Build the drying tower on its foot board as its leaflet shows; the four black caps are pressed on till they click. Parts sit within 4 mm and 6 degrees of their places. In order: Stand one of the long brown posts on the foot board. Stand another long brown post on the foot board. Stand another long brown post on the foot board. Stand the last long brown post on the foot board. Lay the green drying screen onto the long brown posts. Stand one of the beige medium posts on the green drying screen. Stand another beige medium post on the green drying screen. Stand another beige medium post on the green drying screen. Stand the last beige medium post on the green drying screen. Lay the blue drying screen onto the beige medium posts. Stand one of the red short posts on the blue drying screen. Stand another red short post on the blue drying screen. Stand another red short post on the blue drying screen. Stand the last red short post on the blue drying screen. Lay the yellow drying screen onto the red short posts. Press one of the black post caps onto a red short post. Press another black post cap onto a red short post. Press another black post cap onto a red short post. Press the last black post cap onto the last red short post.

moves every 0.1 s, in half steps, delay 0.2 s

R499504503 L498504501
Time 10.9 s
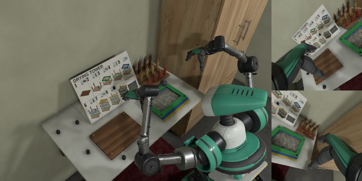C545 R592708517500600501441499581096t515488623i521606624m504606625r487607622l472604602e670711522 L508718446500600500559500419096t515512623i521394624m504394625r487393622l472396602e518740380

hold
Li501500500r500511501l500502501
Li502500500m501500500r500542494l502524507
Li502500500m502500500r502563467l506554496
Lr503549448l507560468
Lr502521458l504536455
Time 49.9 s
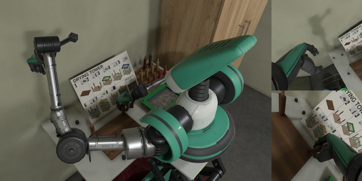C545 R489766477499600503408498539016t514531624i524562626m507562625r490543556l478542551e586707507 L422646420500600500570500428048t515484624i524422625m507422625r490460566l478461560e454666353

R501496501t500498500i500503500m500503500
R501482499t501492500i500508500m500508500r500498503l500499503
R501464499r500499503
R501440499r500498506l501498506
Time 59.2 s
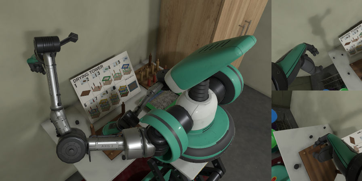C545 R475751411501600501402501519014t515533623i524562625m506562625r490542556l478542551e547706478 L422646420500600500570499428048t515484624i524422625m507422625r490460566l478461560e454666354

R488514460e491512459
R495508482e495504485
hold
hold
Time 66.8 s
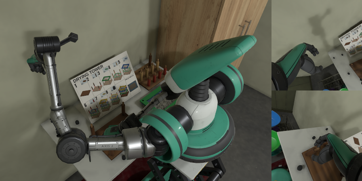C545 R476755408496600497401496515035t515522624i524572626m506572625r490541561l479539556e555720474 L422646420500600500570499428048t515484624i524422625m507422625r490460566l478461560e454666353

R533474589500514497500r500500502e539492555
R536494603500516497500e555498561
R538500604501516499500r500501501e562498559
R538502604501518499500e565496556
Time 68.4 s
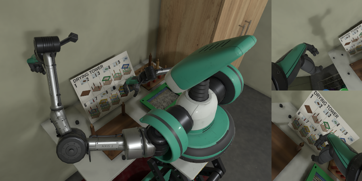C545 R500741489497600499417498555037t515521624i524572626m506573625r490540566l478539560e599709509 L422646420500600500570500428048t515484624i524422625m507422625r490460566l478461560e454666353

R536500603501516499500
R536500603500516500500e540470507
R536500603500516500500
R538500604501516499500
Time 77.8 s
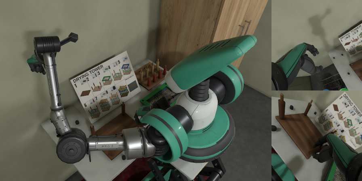C545 R516762448500600500408500540015t515530624i524559625m507561625r490543556l478541551e602726496 L422646420500600500570500428048t515484624i524422625m507422625r490460566l478461560e454666353

R501518501
hold
hold
Rt502512497m499495498
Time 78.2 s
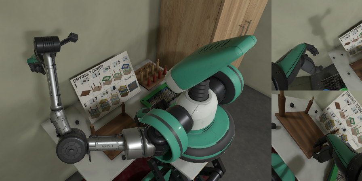C545 R516766448500600500408500540015t515530624i524559625m507561625r490543556l478541551e603727496 L422646420500600500570500428048t515484624i524422625m507422625r490460566l478461560e454666353

hold
Rt501506499i499497499m500497499 L507510504500502500500t500503500i500497500m500497500
R500502500t500499500i500499500m501500500 L523524510500506500500e499502486
R500500500t500499500i500501500m501501500 L541542521500512500500m500498500e503508473
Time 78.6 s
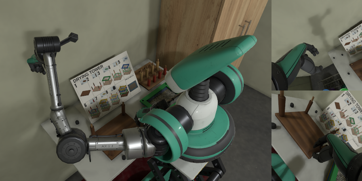C545 R516766448500600500408499540015t515531624i524559625m506561625r490543556l478541551e603727496 L422646420500600500570500428048t515484624i524422625m507422625r490460566l478461560e454666353

Rt500499500i500502500m500502500 L557556530500516500500
Rt500499500i500503500m500503500 L570568536501520499500
R500500500t500498500i500503500m500503500 L575574539503522500500
R500490500t500492500i500510500m500509500r500498504l500500502 L577576540503522500500
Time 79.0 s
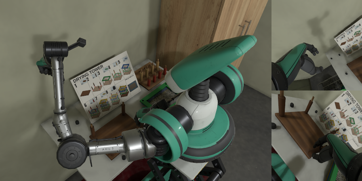C545 R516766448500600500408500540018t515528624i524561626m507562625r490543556l478541551e603727496 L430654424500600499564500424053t515487624i524419625m507419625r490460566l478461560e454668349

R501474499t500486500i500515500m500514500l500499503 L577576540501522499500
R501450501t500490500i500513500r500498507l501498506 L578576542501522499500
R503428506500498500500m499506500e478480518 L578576542501522499500
R510430528500492500500r500500504l500500503 L578578542501522499500
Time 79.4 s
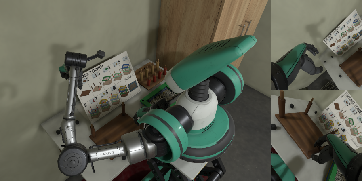C545 R516763448500600500408500540036t515521624i524571626m507572625r490541559l478541553e603726496 L445669433500600501552501414053t515487624i524419625m507419625r490460566l478461560e455675345

R521456563500484500500r500500502l500500502 L577578540501522499500
R531484591500478500500r500500502l500500502 L580576540503522500500
R536502600499476501500 L580574540503522500500
R537508602500474503500 L580576540501522499500
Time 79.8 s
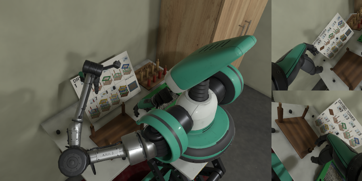C545 R518751455500600500406499534048t514515624i524578626m506578625r490541564l478540558e605720502 L460685442500600501538501407053t515487624i524419625m507419625r490460566l478461560e455680347

R537510602500474503500 L577578540501522499500
R542512600500474503500 L575576539501522501500
R547512597499474501500 L575576539501522501500
R555510594499472501500 L577576540503522500500
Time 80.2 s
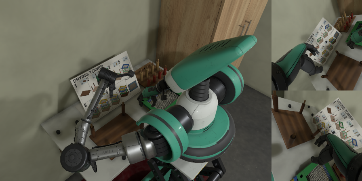C545 R525751476499600500401499516048t514515624i524578626m506578625r490541565l478539559e628703507 L477700452500600502523502403053t515487624i524419625m507419625r490460566l478461560e454687353

R561510591500470503500 L577576540501522499500
R568512586500470503500 L577576540501522499500
R572514582500470503500 L577576540503522500500
R579514574500468503500 L577576540503522500500
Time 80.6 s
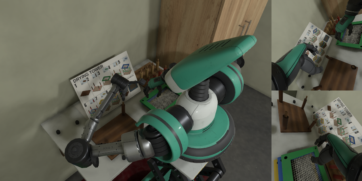C545 R535753496498600499400498496048t514515624i524578626m506578625r490541565l478539559e642688505 L492716461501600503507503400053t515487624i524419625m507419625r490460566l478461560e455696363

R582514567501468501500 L577576540503522500500
R586512560501468501500 L575576539503520500500
R593512552499466501500 L575576539503520500500e528532552
R594514545499468501500 L575576539501522501500
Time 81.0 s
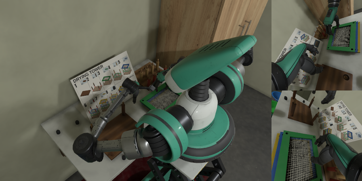C545 R550756513497600499403496474048t514515624i524578626m506578625r490541565l478539559e650680501 L508731471501600503491504400053t515487624i524419625m507419625r490460566l478461560e459706375

R590518538500470503500 L576576542501522501500
R574526529501476501500 L573576539503520500500
R548536519500484500500 L567576536503518500500
R523534507 L552570529503516500500
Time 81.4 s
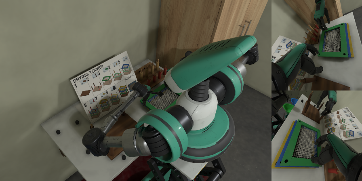C545 R567758523496600498411495456048t514515624i524578626m506578625r490541565l478539559e653675498 L522745478501600504477504403053t515487624i524419625m507419625r490460566l478461560e466713386

R507518501 L531560517
R501506501501498499500 L512544508501504499500
hold
R499500499500500500500 L500506500
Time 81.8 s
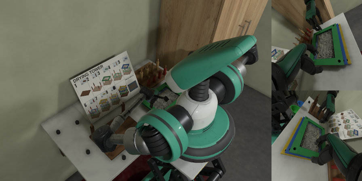C545 R576763527495600497415494447048t514515624i524578626m506578625r490541565l478539559e653676499 L534760486501600505465505406053t515487624i524419625m507419625r490460566l478461560e473719393

hold
hold
hold
hold
L497502500
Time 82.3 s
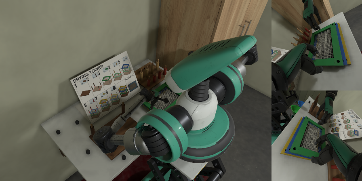C545 R576763527495600497416495447048t514515624i524578626m506578625r490541565l478539559e653677499 L535763487502600505464505407053t515487624i524419625m507419625r490460566l478461560e474720393

hold
hold
hold
R504516498 L501522501
R507530498 L503542503
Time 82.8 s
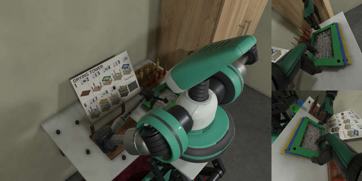C545 R576763527495600497416495447048t514515624i524578626m506578625r490541565l478539559e653677499 L535763487502600505464505407053t515487624i524419625m507419625r490460566l478461560e474720393

R506542500 L503550503
R506544500 L500544500
R503538500 L500528500
R501530499
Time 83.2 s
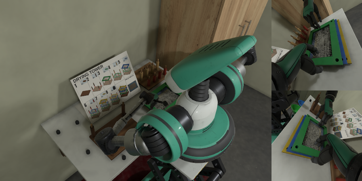C545 R577769527495600497416494447048t514515624i524578626m506578625r490541565l478539559e652678499 L535771487502600505465505407053t515487624i524419625m507419625r490460566l478461560e476722393

R501518499
hold
R500502500
hold
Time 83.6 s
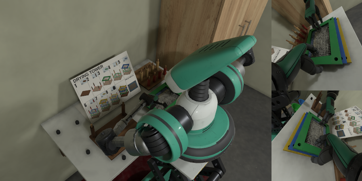C545 R577774526495600497416494447048t514515624i524578626m506578625r490541565l478539559e650681500 L535773487502600505465505407053t515487624i524419625m507419625r490460566l478461560e477723392

hold
Rm500501500
hold
R501502501
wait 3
Rt501506500i500494500m500494500 Lt500494500i500506500m500506500
Rt501511500i500488500m500489500 Lt500488500i500511500m500511500
R500502500t500512500i500487500m500488500 Lt500488500i500512500m500512500
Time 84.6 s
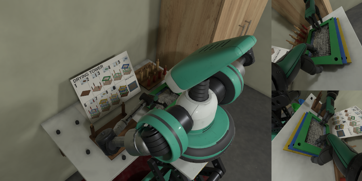C545 R577774527495600497416494447048t514515624i524578626m506579625r490541565l478539559e650681500 L535773487502600505465505407053t515487624i524419625m507419625r490460566l478461560e477723392

R500502500t500510500i500493500m500490500 Lt500489500i500512500m500512500
Rt500498500i500496499m500498499 Lt500499499i500499500m500502499
Rt501505498i499497499m500496498 Lt501492497i499500499m499504497r500500498l500500498
Rt501513496i499494498m500493496r500500497l501500497 Lt502485495i499502498m499508496r500500497l501500497
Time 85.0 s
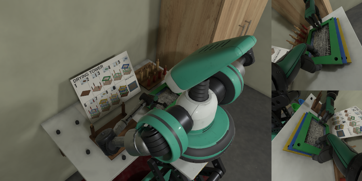C545 R577774527495600497416494447029t515525625i524567626m506570626r490541565l478539559e650681500 L535773487502600505465506407034t515478625i524431625m507428626r490460566l478461560e477723392

Rt502519495i499493498m500490497 Lt502484496i499506499m499510497r500500497
R500492500t502517496r500500497 L499492499t502484497i500505499m499511497r500500497l501499497
R500472497t502518495i499492498m499490497r500500497l501500498 L497472497m499512497r500500497e489482506
R490452491l500500498 L490452491i500505499m499513496r500500497l500500498
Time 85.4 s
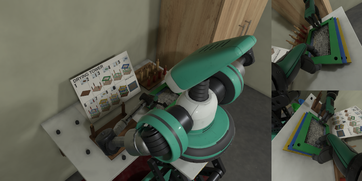C545 R577774527495600497416494447026t515526624i524565625m507569625r490541563l479539557e650681500 L535773487502600505464506407030t514475623i523434624m506428625r490460563l479461557e477723392

R476438478r500500497l500500498 L476438478t503484496r500500497l500500498
R457434461l500500498 L459434462
R441434446r500501497l500501498 L440434450i499504499m500513496r500499497l500499498
R430438437 L429438441
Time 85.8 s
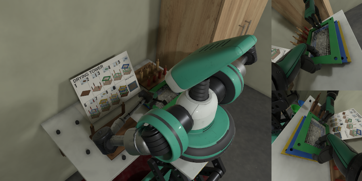C545 R575765525495600497416495446026t515526624i524565625m506569626r490540560l479539554e652677499 L533764485502600505464506407029t514475624i524435624m506428625r490460560l479460554e473719391

R426440436 L426440438
R426446436r499501498l500501499 L426444436499498501500t504484496r500499499l500499498
R426452433 L423452433
R423462430 L420462430
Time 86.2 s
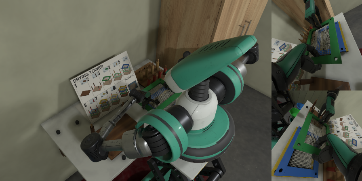C545 R563753514496600498416495447026t515526624i524565625m506569626r490541557l479540553e653675498 L521752475502600506464506407029t514475624i523435624m507428625r490459557l478459552e463712377

R417474427 L416474429r499499499
R416484426e451548533 L414484428
R416492426499498501500e437548537 L413492426
R416496426 L413498426
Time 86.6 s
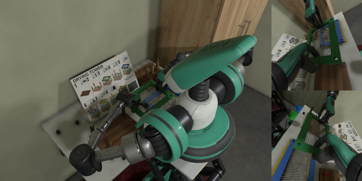C545 R546744498495600498416495447026t515526624i524565625m506568625r490542556l478541552e648681502 L504742458501600506465506407029t514475624i523435624m507428625r490458556l478458551e458702357

R416498426500500500500 L413500426
R416498426 L413498426
R414498425 L413500426
R419500429 L415500430t505484496r500499500
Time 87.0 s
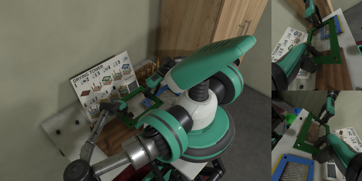C545 R528742482495600497416495446026t515526624i524565625m506568625r490542556l478541552e632693509 L487741442501600506464506407029t514475624i523435624m507428625r490458556l478458551e461690335

R426502436 L420502436
R439506448 L437506448
R457514461e442514499 L454514461
R475516477 L472516477
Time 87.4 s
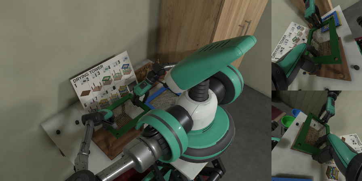C545 R513741468496600498416495446026t515526624i524565625m506568625r490542556l478541552e612703511 L472740429501600506464506407029t514476624i523435624m507428625r490457556l478458551e468678321

R490510491 L488510489
R500506497
hold
hold
